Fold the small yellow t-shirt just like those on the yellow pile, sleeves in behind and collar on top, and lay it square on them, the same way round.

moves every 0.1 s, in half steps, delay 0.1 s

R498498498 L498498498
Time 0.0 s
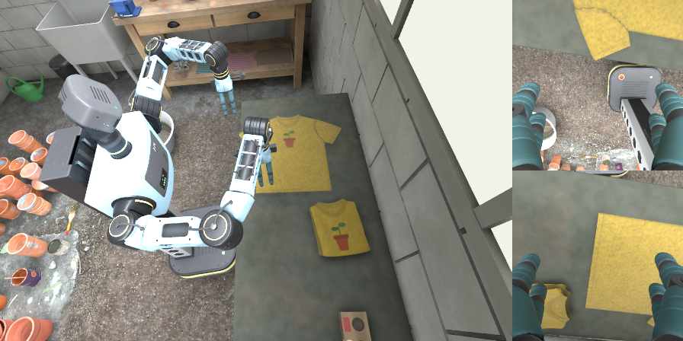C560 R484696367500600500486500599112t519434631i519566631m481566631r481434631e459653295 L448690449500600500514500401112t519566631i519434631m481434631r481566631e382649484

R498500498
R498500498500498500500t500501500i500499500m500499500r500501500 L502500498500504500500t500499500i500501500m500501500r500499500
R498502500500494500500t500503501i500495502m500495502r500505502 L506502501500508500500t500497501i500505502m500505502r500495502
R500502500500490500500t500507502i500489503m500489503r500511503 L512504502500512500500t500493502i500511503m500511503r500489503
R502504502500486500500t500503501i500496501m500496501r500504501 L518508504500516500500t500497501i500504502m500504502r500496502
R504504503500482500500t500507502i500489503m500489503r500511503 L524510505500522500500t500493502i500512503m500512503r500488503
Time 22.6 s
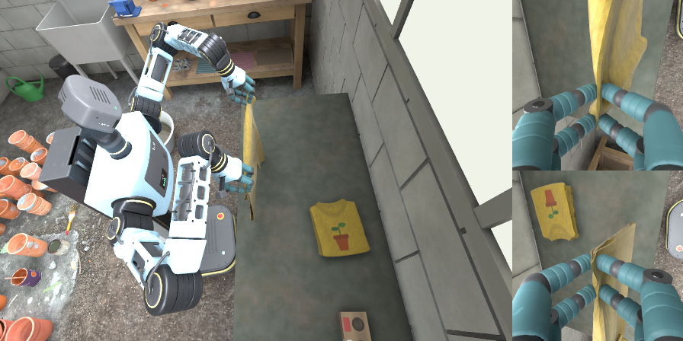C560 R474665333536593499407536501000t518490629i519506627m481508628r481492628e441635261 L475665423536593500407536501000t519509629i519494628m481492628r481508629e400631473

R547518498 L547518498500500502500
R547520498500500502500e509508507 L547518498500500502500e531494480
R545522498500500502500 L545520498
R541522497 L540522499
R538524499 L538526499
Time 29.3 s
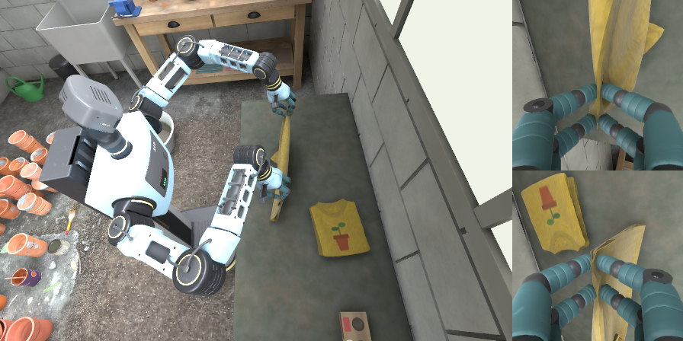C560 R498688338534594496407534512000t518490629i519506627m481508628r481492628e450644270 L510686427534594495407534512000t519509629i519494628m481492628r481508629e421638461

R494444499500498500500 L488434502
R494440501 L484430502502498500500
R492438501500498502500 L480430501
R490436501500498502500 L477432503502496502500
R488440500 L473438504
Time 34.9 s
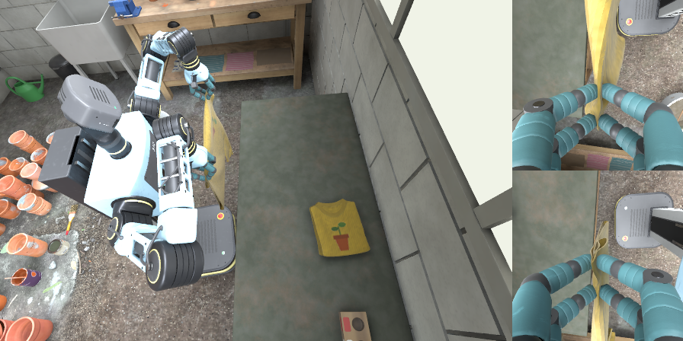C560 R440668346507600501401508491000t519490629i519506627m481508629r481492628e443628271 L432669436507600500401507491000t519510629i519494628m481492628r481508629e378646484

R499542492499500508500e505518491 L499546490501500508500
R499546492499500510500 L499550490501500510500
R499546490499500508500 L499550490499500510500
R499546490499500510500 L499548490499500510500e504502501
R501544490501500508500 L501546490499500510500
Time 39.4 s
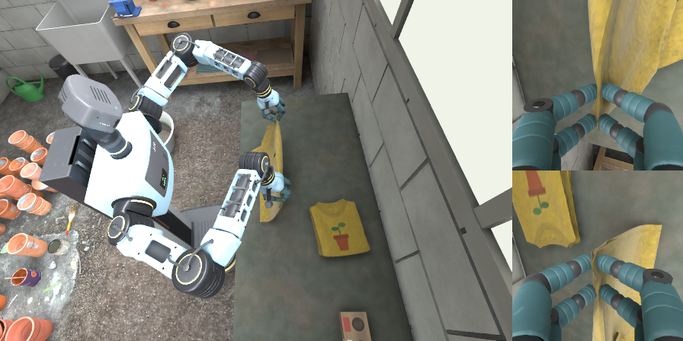C560 R499697339530595500405530501000t518490629i519506627m481508629r481492628e450644269 L500697429530595500405530501000t519510629i519494628m481492628r481508629e416639467

L506498499
R502498498 L502498498500500498500
hold
L498498500
hold
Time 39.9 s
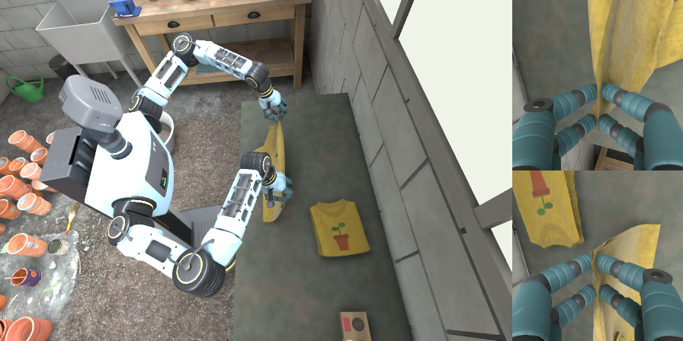C560 R500697339531595500405531502000t518490629i519506627m481508629r481492628e450645269 L501697429531595500405531501000t519510629i519494628m481492628r481508629e417639466

hold
hold
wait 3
R500500500 L500498500
R502500500 L504500501
R510500499 L510500501500500498500
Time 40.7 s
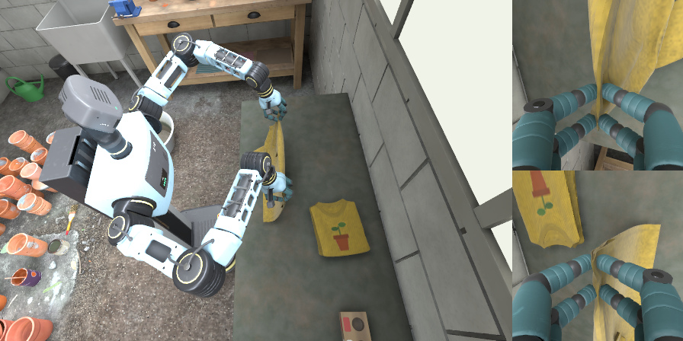C560 R500697339531595500405531502000t518490629i519506627m481508629r481492628e450645269 L501697429531595500405531501000t519510629i519494628m481492628r481508629e417639466

R516502498498500498500 L516502500
R524504499499500496500 L522504499501500496500
R528508500 L527508498501500496500
R531510498501500494500 L531510498501500494500
R529514498e507504511 L531514498
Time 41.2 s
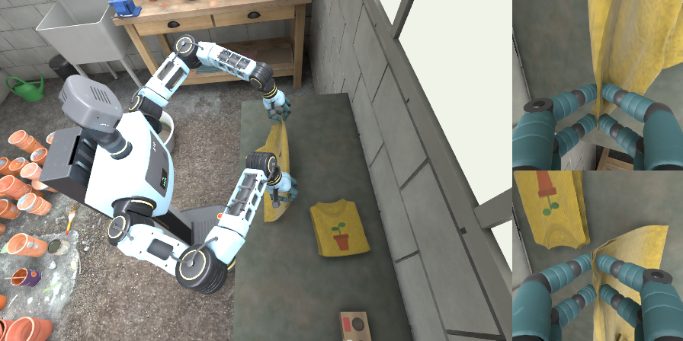C560 R506698339533594499406533501000t518490629i519506627m481508629r481492628e452646271 L507698429533595500406533501000t519510629i519494628m481492628r481508629e420640464

R527518498e507504511 L528518500499500496500
R527520498 L526520500
R524524499 L524524499
R524528499 L522528499
R520534499 L520532499
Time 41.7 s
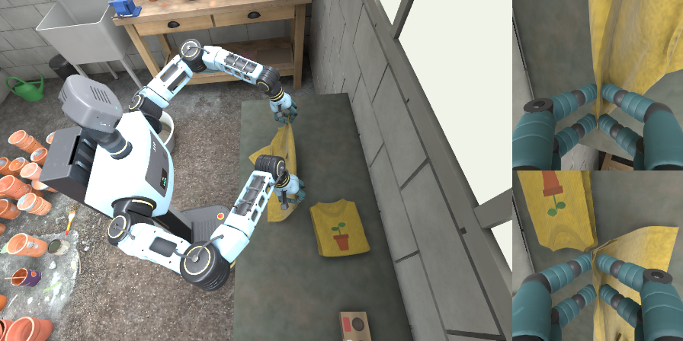C560 R512703339534594500406534501000t518490629i519506627m481508629r481492628e453647273 L513703429534594499406534501000t519510629i519494628m481492628r481508629e424643461

R518536498 L518536500
R514538500 L514538500
R512536500 L512536500
R508532499 L508532499e516512486
R506526499 L506526499
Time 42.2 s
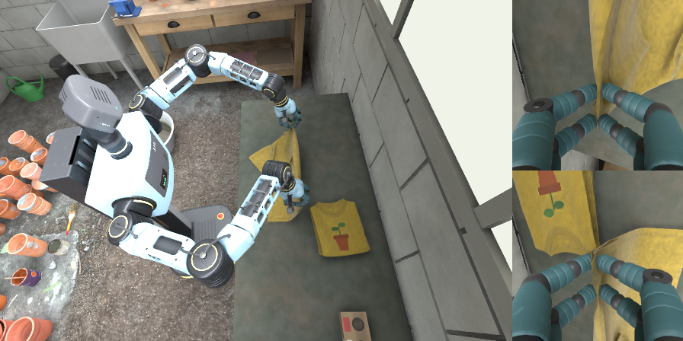C560 R516711339534594500406534501000t518490629i519506627m481508629r481492628e455651275 L517711429534594499406534501000t519510629i519494628m481492628r481508629e428647458

R502520498 L502518498
R500512498 L500512500
R498506500
hold
hold
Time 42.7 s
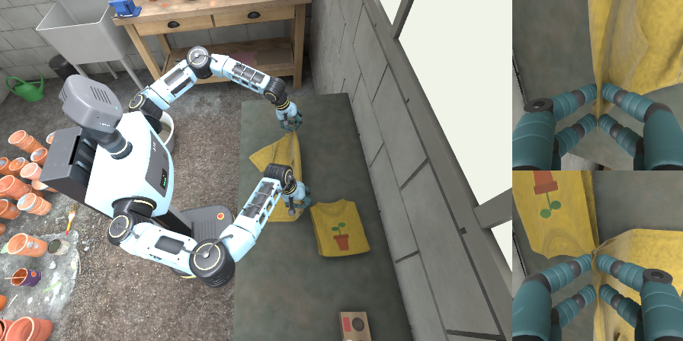C560 R517714339534594500406534502000t518490629i519506627m481508629r481492628e455653276 L517714429534594499406534501000t519510629i519494628m481492628r481508629e428648458

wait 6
R494498499 L494500499
R492500501500500498500 L492500499
R486500500 L484502500500500498500
R480502499501500496500 L478502499501500496500
R472504498501500496500 L470504498501500496500
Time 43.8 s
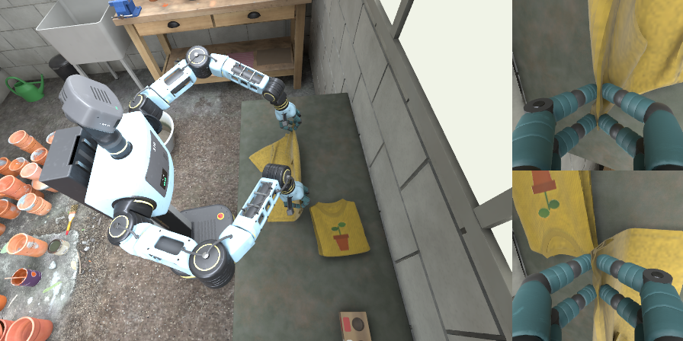C560 R515715339535594500406535502000t518490629i519506627m481508629r481492628e455652275 L516715429535594500406535501000t519510629i519494628m481492628r481508629e427647459

R464506499499500494500 L464506499501500496500
R460508501499500494500 L460508501501500494500
R456508500499500494500e492494485 L455508502499500494500
R454510500501500494500e492494485 L454510500499500492500
R454510500501500494500 L454510500499500494500
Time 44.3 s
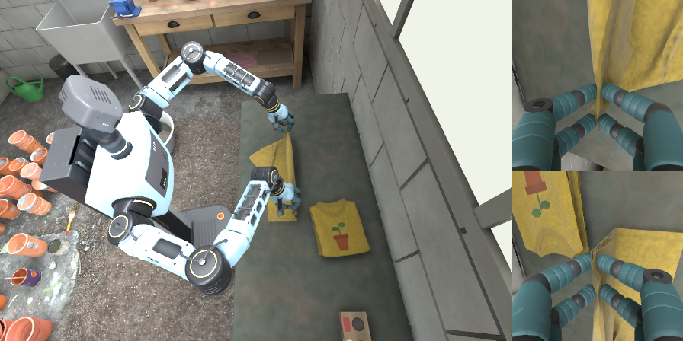C560 R507716339539592500408539501000t518490629i519506627m481508629r481492628e453652271 L508716429539592500408539501000t519510629i519494628m481492628r481508629e421646466

R454512500501500492500 L454512500499500492500
R454512500499500492500 L454512500501500492500e470500524
R454514500499500492500 L454514500501500492500e471500522
R456514500499500492500 L456514498499500492500e470510524
R458514500501500492500 L458514498499500492500e470520526
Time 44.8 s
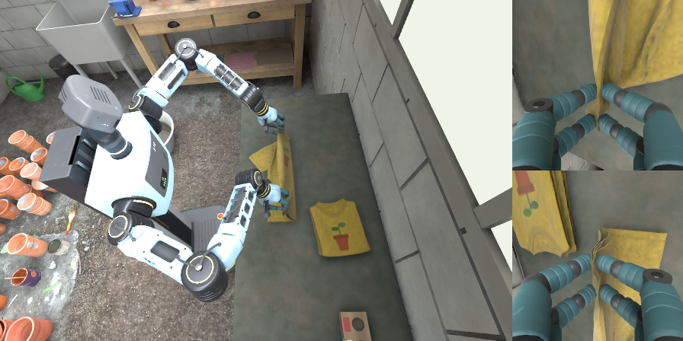C560 R497719339545589499411545501000t518490629i519506627m481508629r481492628e451652268 L498719429545589500411545501000t519509629i519494628m481492628r481508628e414647472

R462514499501500492500 L462514499499500492500e472524525
R466512499501500494500 L466512501501500494500
R472510498499500494500 L472508500501500494500
R480506499 L480506499
R486504500 L488504500
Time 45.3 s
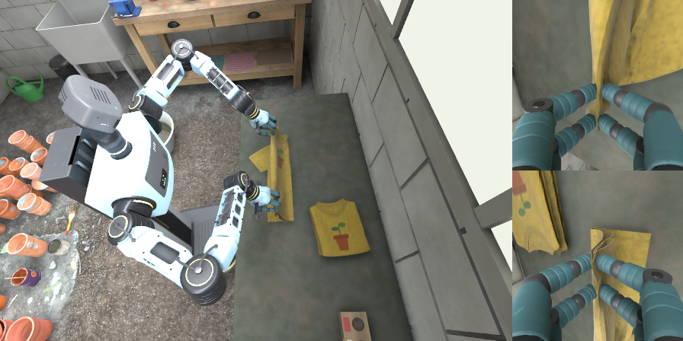C560 R491722339550587499413550501000t518490629i519506627m481508629r481492628e451653267 L492722429550587500413550501000t519509629i519494628m481492628r481508628e408650476

L492502499
hold
R498500498
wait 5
R498498500500500498500
hold
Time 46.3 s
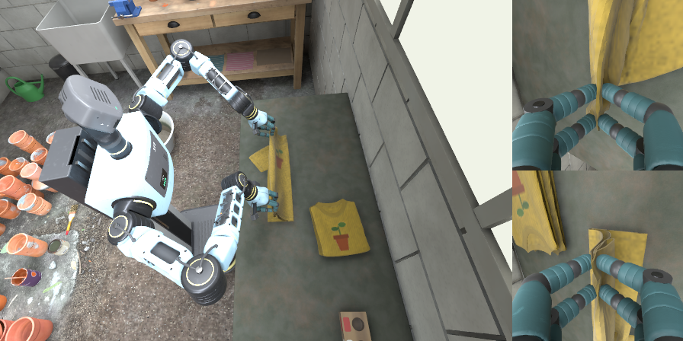C560 R490722339550587499413550501000t518490629i519506627m481508629r481492628e451653267 L491722429550587500413550501000t519509629i519494628m481492628r481508628e408650476

hold
hold
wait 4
R496498499 L496498499500500498500
R492498499 L492498499
R484498498500500498500 L486496500
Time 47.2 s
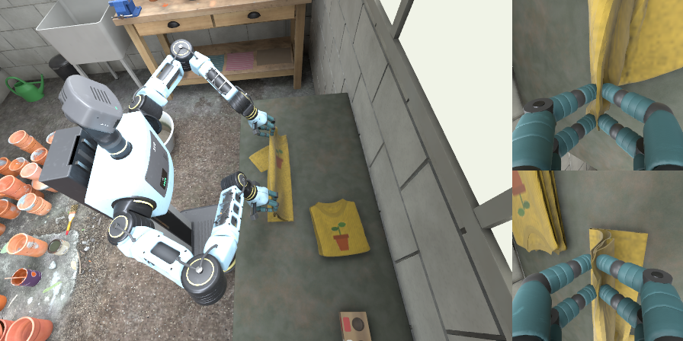C560 R490722339550587499413550501000t518490629i519506627m481508629r481492628e451653267 L491722429550586500414550501000t519509629i519494628m481492628r481508628e407651476

R478496499501500496500 L478496499499500496500
R472496498501500494500 L472494500
R468494500501500494500 L468494500501500494500
R466494499501500494500 L466494499501500494500
R466494499499500494500 L466494499501500494500
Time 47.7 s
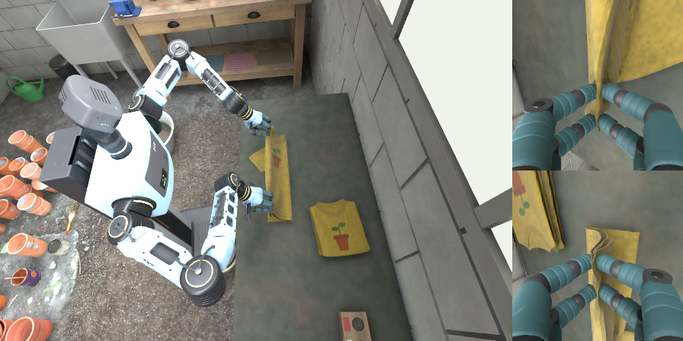C560 R484721339553585500415553501000t518490629i519506627m481508629r481492628e450653266 L485721429553585500415553501000t519509629i519494628m481492628r481508628e402652479

R468496500 L468494500499500494500
R472496500499500496500 L472496500e474518513
R478496499 L478496499501500496500e483518508
R484498498 L486498500
L492498499
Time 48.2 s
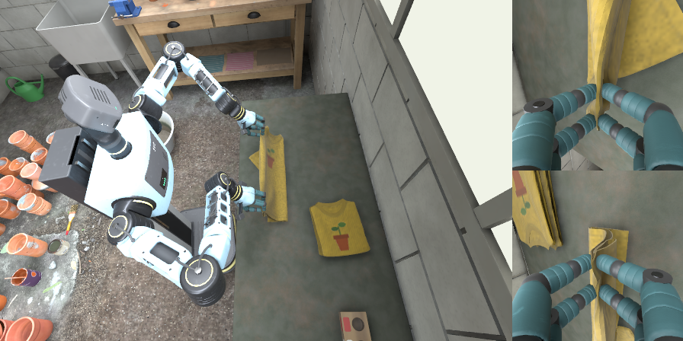C560 R479720339556583499417556501000t518490629i519506627m481508629r481492628e451653266 L480721429556583500417556501000t519509629i519494628m481492628r481508628e397655482

hold
hold
R498498500
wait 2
R498500500500500498500
hold
R498500498
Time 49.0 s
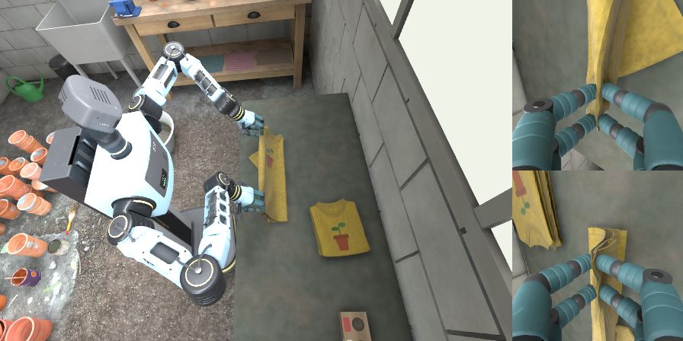C560 R479720339556583499417556501000t518490629i519506627m481508629r481492628e451653266 L480720429556583500417556501000t519509629i519494628m481492628r481508628e397655482

R498500498 L496500497
R498502498500500498500 L496502497500500498500
R496506499501500496500 L494508499501500496500
R494512499501500494500 L494512499499500494500
R490518499501500492500 L492518499499500492500
R488522498499500492500 L490522499499500492500
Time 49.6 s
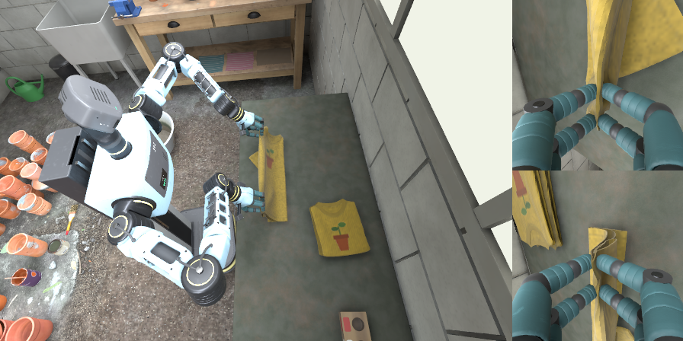C560 R478722339558582500418558501000t518490629i519506627m481508629r481492628e451655267 L479722429558582500418558501000t519509629i519494628m481492628r481508628e396656482

R486528498499500490500e510510517 L486528498500500488500
R484532500500500486500 L484532500500500486500
R482536500500500484500 L482536500500500484500e483532508
R480538499500500484500 L480538499500500486500
R480538499500500486500 L480536499500500486500
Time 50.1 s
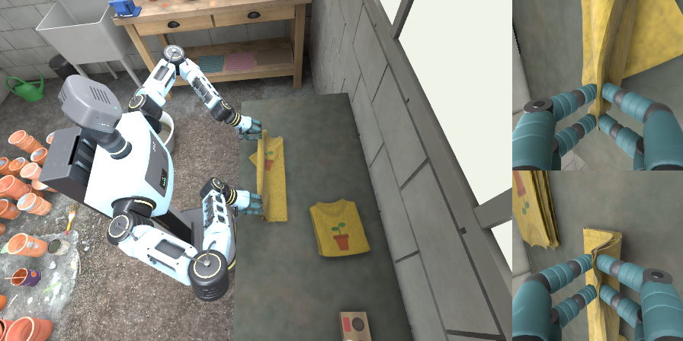C560 R476729339565576499424565501000t518490629i519506627m481508629r481492628e454659271 L477729429565576499424565501000t519509629i519494628m481492628r481508628e393662484

R480536499500500488500 L480534497500500488500
R478536499501500492500 L478536499499500490500
R478536499501500494500 L478536499
R478534499501500494500 L476536499501500494500
R476534499 L476534499
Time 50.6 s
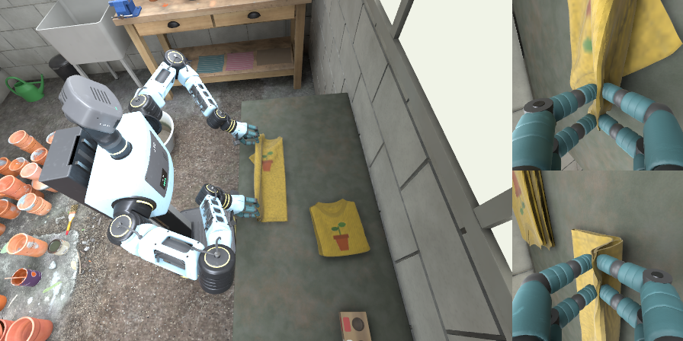C560 R472737339570571499429570501000t518490629i519506627m481508629r481492628e456665275 L473737429571571499429571500000t519509629i519494628m481492628r481508628e390666484

R474532499 L474532499501500496500
R472530498500500498500 L474528499
R474526499 L472524498
R476522501 L474520499
R480516499 L478516499
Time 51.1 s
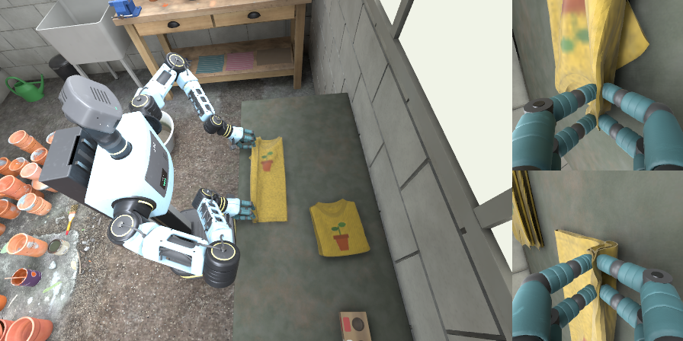C560 R467743339572569499431572501000t518490629i519506627m481508629r481492628e457671279 L468743429572569499431572501000t519509629i519494628m481492628r481507628e388669484

R482512500 L482512500
R486508498 L488508500
R490506499 L490506499
hold
hold
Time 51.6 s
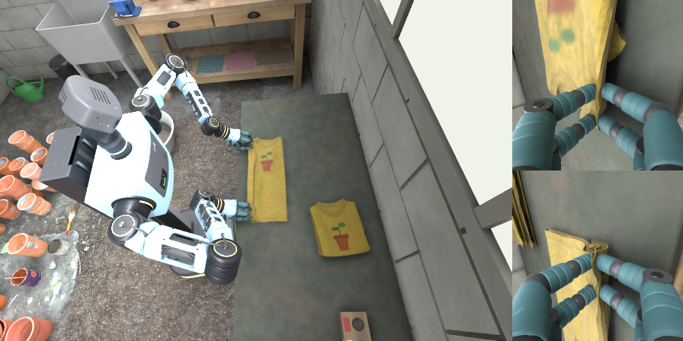C560 R464746340572569499431572501000t518490629i519506627m481508629r481492628e457673280 L464746429572569499431572501000t519509629i519494628m481492628r481507628e387669484

hold
L498498500
R496500497 L494498499
R494500497 L490500499
R492500499 L486500498
R492500499 L484500500
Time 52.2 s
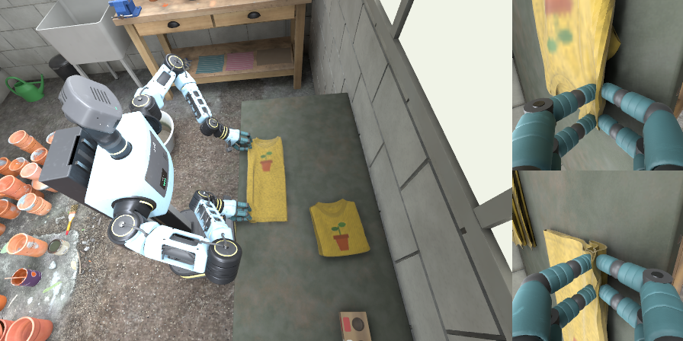C560 R463746339572570499430572501000t518490629i519506627m481508629r481492628e457673281 L463746429572569499431572501000t519509629i519494628m481492628r481507628e386670485

R492502499 L484500500
L486500498
R494500499 L490500499
L494500499
hold
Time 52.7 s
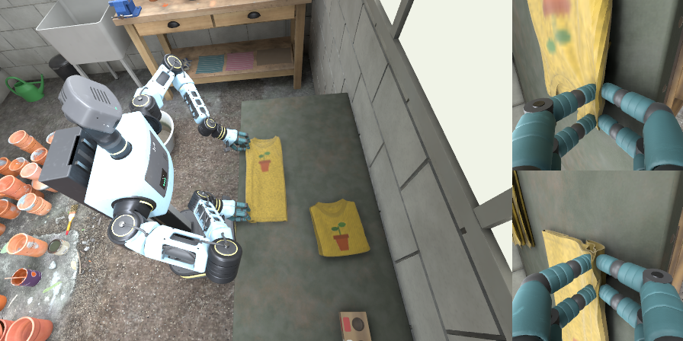C560 R462746340572570499430572501000t518490629i519506627m481508629r481492628e457674281 L461746430572569499431572501000t519509629i519494628m481492628r481508628e385670485

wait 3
Rt500523486i500470478m500468476r500533476 Lt499478487i500530478m500532477r500468477
Rt500522488i500471480m500469478r500532478 L498498498t499479488i500528480m500530479r500470479
Rt500518491i500476486m500474484r500526484 Lt499484492i500522486m500524485r500476485
R498498498t500515493i500481489m500478487r500522487 L498496498t499488495i500517491m500519490r500481490
R498496498t500513494i500483491m500480489r500520489 Lt499489495i500515492m500517491r500483491
Rt500506498i500493497m500490496r500509496 L498496500t500495499i500506498m500508497r500492497
Rt500496501i500507502m500504501r500495501 L496496499t500505501i500493502m500495501r500505501
R498498500t500493502i500512503m500509502r500490502 Lt500508502i500489503m500490502r500510502
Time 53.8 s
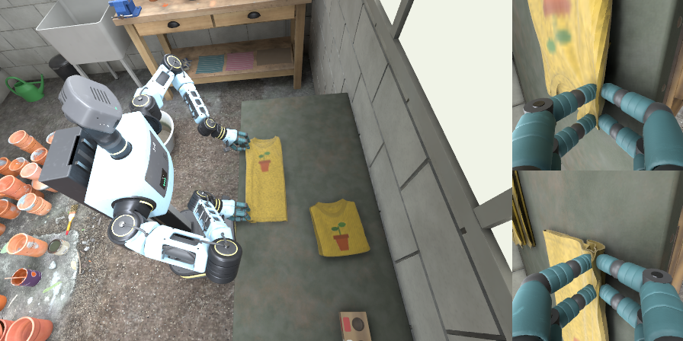C560 R462746339572570499430572501001t518489629i519507628m481509629r481492629e457674281 L461746430572569499431572501000t519510629i519493628m481492629r481508629e384670485

Rt500492502i500513504m500510503r500489503 Lt499509502i500487503m500489503r500511503
Rm500508502r500491502 Li500491502m500492502r500508502
R498498498t500498500i500504501m500504501r500496501 Lt500502501i500496501m500497501r500503501
Rm500501500r500499500
Rt500498500i500502500m500502500r500498500 L498498498t500502500i500498500m500498500r500502500
L498496498
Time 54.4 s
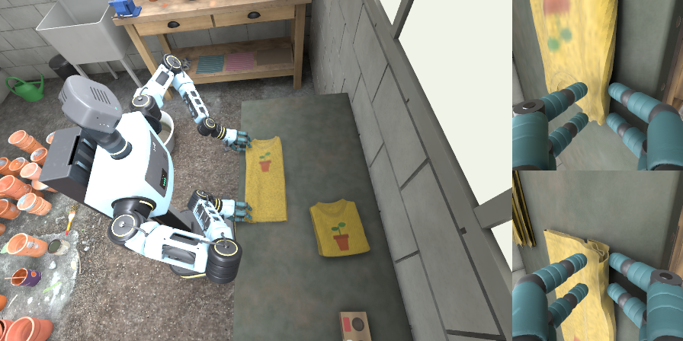C560 R462745340572570499431572501021t518482631i519519631m481518631r481482631e457673281 L461746430572569499431572501021t519518632i519482631m481482631r481518631e384670485

R498498500
hold
R496498499t500499500i500501500m500501500r500499500 Lt500501500i500499500m500499500r500501500
R496498497500500502500 L496498499500500502500m500499500
R492498497499500506500t500497500i500503500m500503500r500497500 L494498499499500506500t500503500i500497500m500497500r500503500
R490496497501500510500 L492496499501500510500
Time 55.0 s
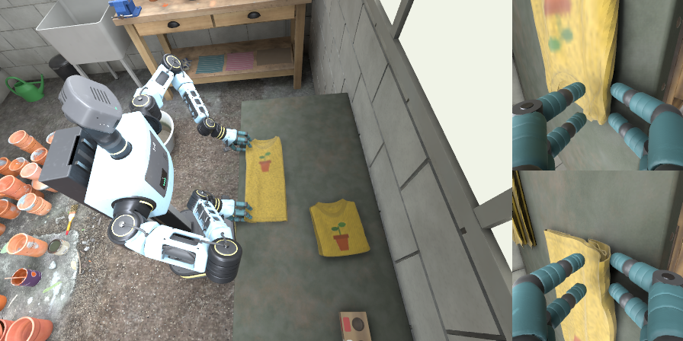C560 R461745340571570499430571501025t518479631i519521631m481520631r481479631e457673281 L460745430572570499430572501025t518521631i519480631m481480631r481520631e383669485

R488496498500500512500t500495500i500505500m500505500r500495500 L490494499500500512500t500504500i500495500m500495500r500505500
R488494498500500514500 L488492498500500514500
R488492498500500516500t500495500i500505500m500505500r500495500 L488492498500500516500t500505500i500494500m500494500r500506500
R490490499500500516500 L490490499502500516500i500496500m500496500
R492488499500500516500t500495500i500505500m500505500r500495500 L492488499502500516500t500505500i500495500m500495500r500506500
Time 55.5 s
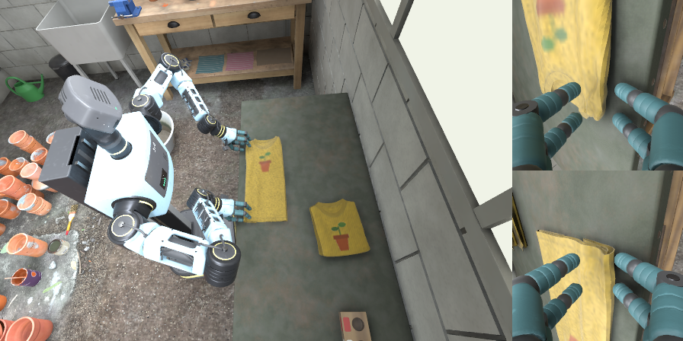C560 R459744339564577499423564501037t518473631i519526631m481526632r481474631e456671278 L458744430564577499423564501037t518526631i519474631m481474631r481526631e383668485

R494488499500500516500 L494486499500500516500i500496500
R494486499502500514500t500495500i500505500m500505500r500495500 L496484497500500514500t500505500i500495500m500495500r500505500
R496484501504502513500t500497500 L496484497498498514500
R497482504505506511500t500496500i500505500m500505500r500495500 L499482496496494512500t500504500i500496500m500495500r500504500
R499478506505510509500 L499480494495490509500i500497500
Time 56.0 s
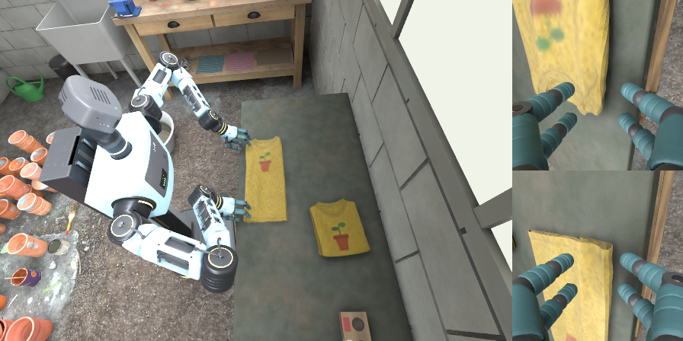C560 R458742340555583500417555502048t518468631i519532631m481532632r481468631e455668274 L457742430555583500417555500048t518532631i519468631m481468631r481532631e383666485

R499476508507512507500t500496500i500504500m500504500r500496500 L501474490493488507500t500503500i500496500m500496500r500504500
R500472512507512507500 L500470488493488507500
R500468514507512505500t500497500i500504500m500504500r500496500e503482504 L502466484493488505500t500504500i500496500m500496500r500504500
R502462518507512505500r500497500 L504462482493488505500e514494498
R501460520507512505500t500497500i500504500m500504500r500496500 L505462480493488505500t500504500i500496500m500496500r500503500
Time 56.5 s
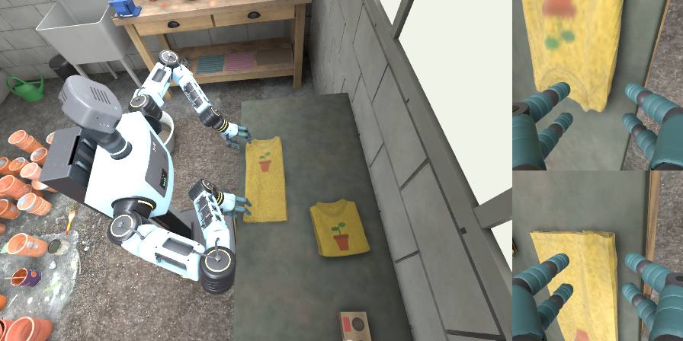C560 R458736342550586499414550512057t518463631i519536631m481536631r481464631e455665274 L458736427550586500414550490057t518537631i519464631m481463631r481537631e386665485

R501460520507512505500 L505460478493488505500
R502464518507512505500 L507464481493490505500r500502500
R502472512t500499500 L506472485496492503500
R501482508504504503500t500499500 L503482490
hold
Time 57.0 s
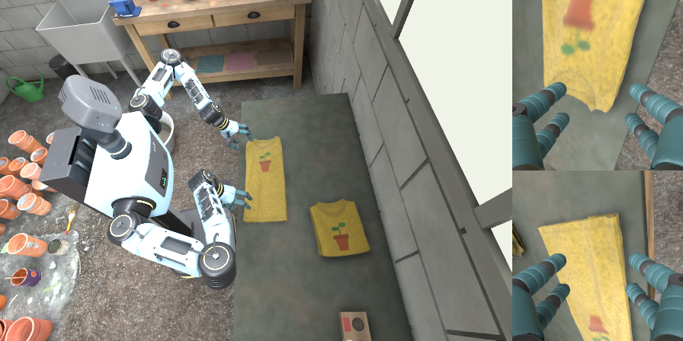C560 R459729346547588499414546521063t518461631i519539631m481539631r481461631e456663276 L459729424547588499413546481063t518540631i519461631m481461631r481539631e389663484

hold
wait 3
R500500498
hold
R500500498
R498500498
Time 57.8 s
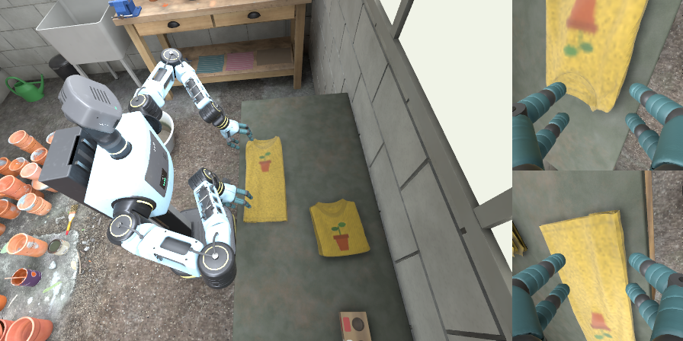C560 R459728347547588500414546521063t518460631i519539631m481539631r481461631e456663276 L459728423547588500413546481063t518540631i519461631m481460631r481539631e390663484

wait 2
R500500500502502500500 L500498498498498500500
R500498502502504498500i500501500m500501500r500499500 L504496497498496500500t500501500i500499500m500499500r500501500
R501496506504508499500 L511494491496492499500
R502496512506512497500t500499500 L518490488494488499500
R506494517510516497500m500501500r500499500 L526488483490484497500i500499500r500501500
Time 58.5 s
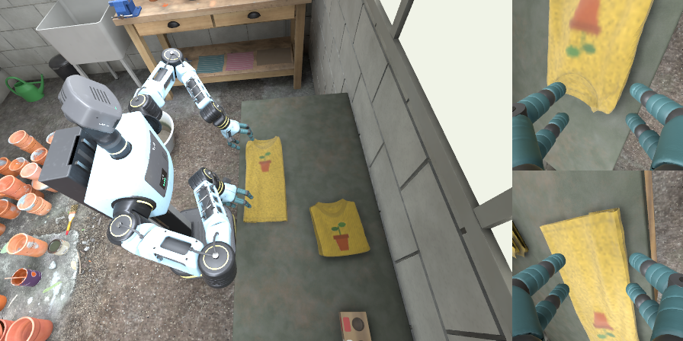C560 R459728348547588500415546526064t518460631i519540631m481540631r481460631e456663277 L461727423547588500414546476064t518540631i519460631m481460631r481540631e392663484

R507494521513520496500i500502500m500502500r500499500 L533486480486480496500t500501500i500498500m500499500r500502500
R509492525515524494500t500499500 L538486475484476496500
R508492531517528492500t500499500r500498500 L544486472482472496500t500501500m500498500
R508494533519530492500 L546488470482470496500
R510494534521530493500t500498500i500501500m500501500 L547488468481468493500t500501500i500499500r500501500
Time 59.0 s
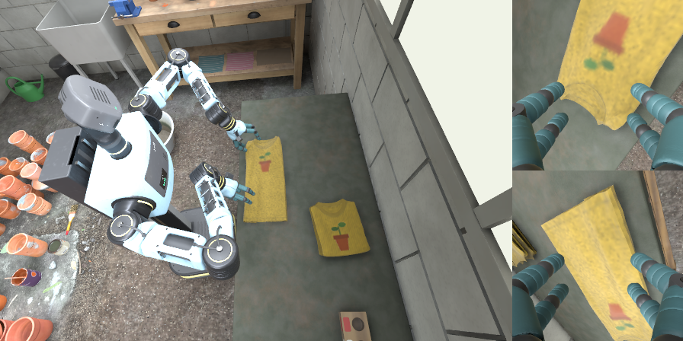C560 R461726354551586500424545546067t518459631i519541631m481541632r481459631e458666283 L470725418550587499422544456067t518541631i519459631m481459631r481541631e401662481

R508496533521530493500 L545490468481468493500
R508496533519530492500i500502500m500502500r500498500 L543492467481468493500t500502500i500498500m500498500r500502500
R506496533519532492500 L540494469481470493500e544500476
R506498533519532492500t500499500 L539496469481470493500
R506498533521530493500 L537496469482470496500
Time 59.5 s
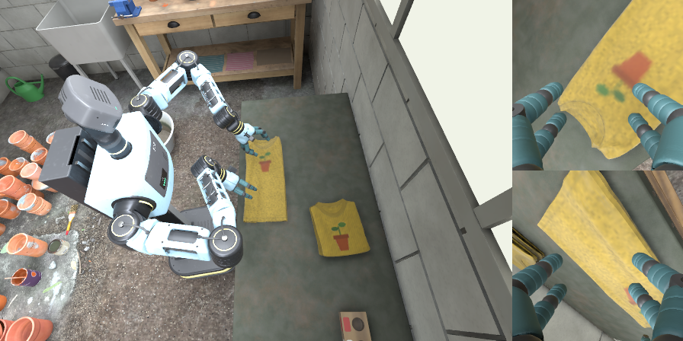C560 R464726361556583500439541568070t518457631i519543631m481543632r481457631e459669291 L480723411553585499437539433070t518543631i519457631m481457631r481543631e411663476

R504498533521530493500t500499500i500501500m500501500 L533498466482470496500t500501500i500499500m500499500r500501500
R502498533521528493500 L533498466480470495500
R502500531519528492500 L531498466481472493500
R502502531519524492500 L529502468481474493500
R502506533519524492500 L527504467483476492500
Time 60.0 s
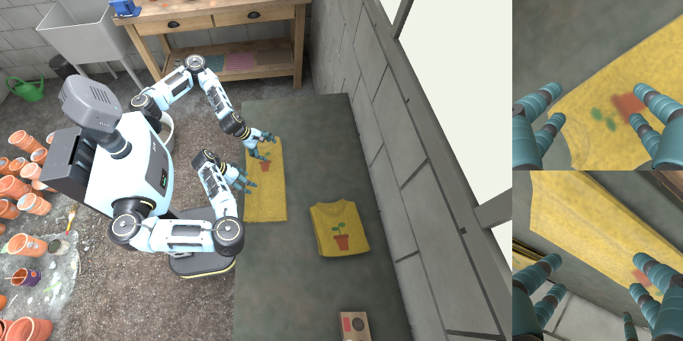C560 R465726368560580499458532585071t518456631i519543631m481543632r481457631e459674298 L487723404556583499455530416071t518544631i519456631m481456631r481543631e419665470

R502508533521522491500 L527508467481476491500
R500510532521522491500 L525512467481476491500
R500512530519522491500 L525516467481476493500e526518473
R500516532519522491500e493518533 L525518465483478494500e528520471
R500518532519522491500 L523522465483478494500e527524467
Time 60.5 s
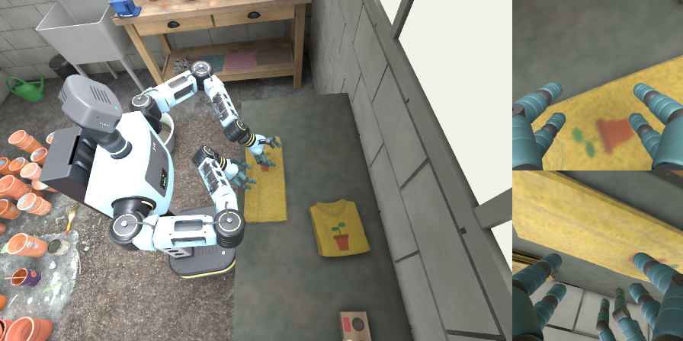C560 R466728376565576500475521595071t518456631i519544631m481543632r481457631e458678306 L493726397561580498472519406071t518544631i519456631m481456631r481543631e424669464

R498522530521522493500 L523524465483478492500e525526467
R498522530521522493500 L521528466481478491500e518532472
R498522530519520491500 L519530466481478491500e514542472
R496522528517518490500 L514530468483478494500e510554469
R497522526515516492500 L512526471485480494500e504558472
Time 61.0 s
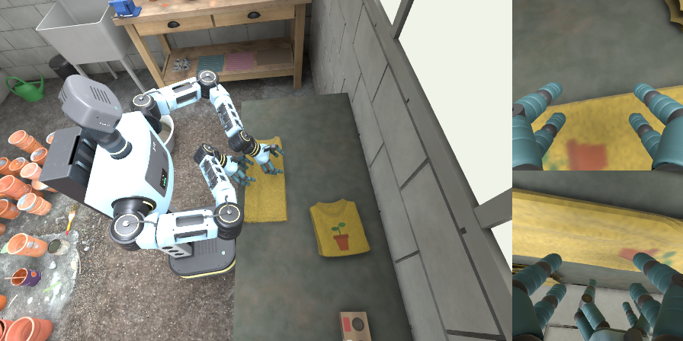C560 R466733383570572500492508599071t518456631i519544631m481543632r481457631e456684313 L498732390565576499489507401071t518544631i519456631m481456631r481543631e428677458

R495518522515514494500 L509522477488484496500e499554478
R498514516511512495500 L507518481490488497500e498542482
R497510510508508497500 L504512486492492497500e498532486
R497506506 L501508490e495524491
L499502494498498498500e497516496
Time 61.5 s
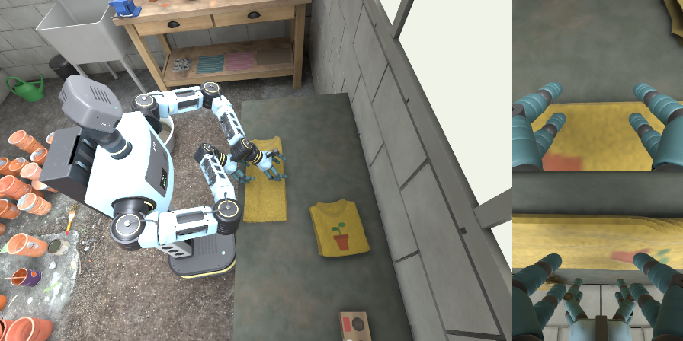C560 R466736386572570499501500600071t518456631i519544631m481543632r481457631e454687317 L500736387566575499498500400071t518544631i519456631m481456631r481543631e428686454

R498500500502502500500
L498500498
hold
hold
hold
R498500500
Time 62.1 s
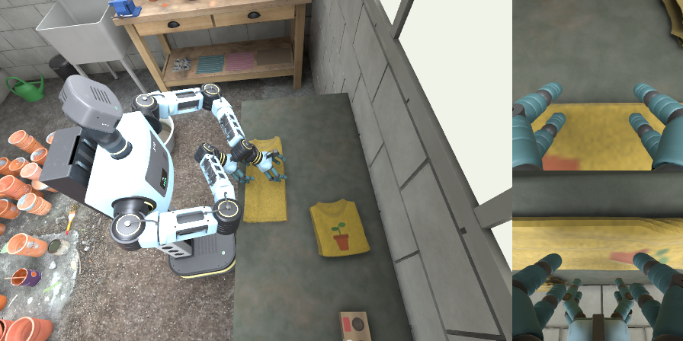C560 R465736386572570499502500600071t518456631i519544631m481543632r481457631e454687317 L500737386567574499499500400071t518544631i519456631m481456631r481543631e428687454

R498502500 L498502500e494514497
R500506500 L498506500e492520497
R500510498 L498510500e491524495
R500514498 L498514498e491524495
R500518498 L498516498e491524495
R500520498 L498520498e491524495
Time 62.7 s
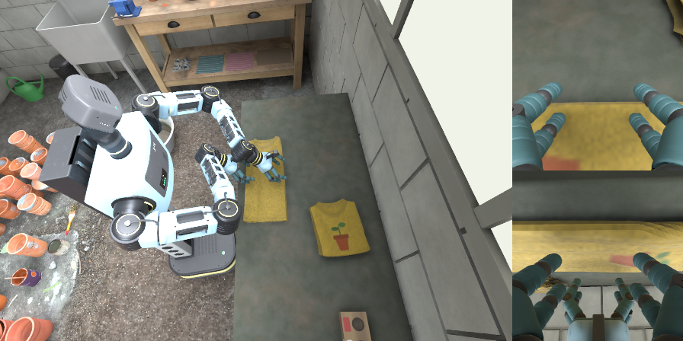C560 R466738387572570499502500600071t518456631i519544631m481543632r481457631e453688317 L500739386567575499499500400071t518544631i519456631m481456631r481543631e426691453

R502522498 L498522500e491524495
R502522500 L498522500e489524492
R500522500 L498520500e489524492
R500518500 L498516500e489522492
R500514498 L498514500e489522492
